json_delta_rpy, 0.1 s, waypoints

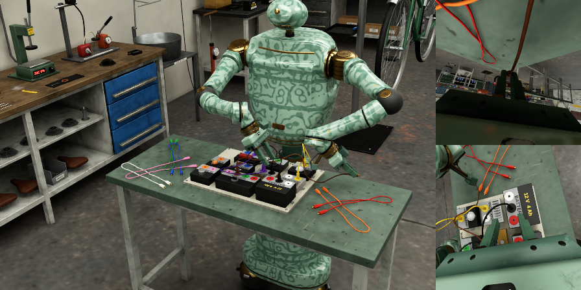R 468 120 1013, -7 53 -84, 100 1 -8, 40. L 290 389 940, -33 63 -70, -89 -46 1, 10. Base. Camera 1938 889 1877, -75 -51 -43, -54 84 -5

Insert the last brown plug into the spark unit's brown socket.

{"right": {"position": {"x": -4.7, "y": -47.5, "z": 33.6}, "rotation": {"roll": -6.5, "pitch": 8.2, "yaw": -9.3}}, "left": {"position": {"x": 9.5, "y": -57.1, "z": 49.0}, "rotation": {"roll": -12.7, "pitch": -3.6, "yaw": -2.4}, "grip": 0.00}, "base": {"forward": 0.0, "left": 0.1, "turn_left": 0.0}}
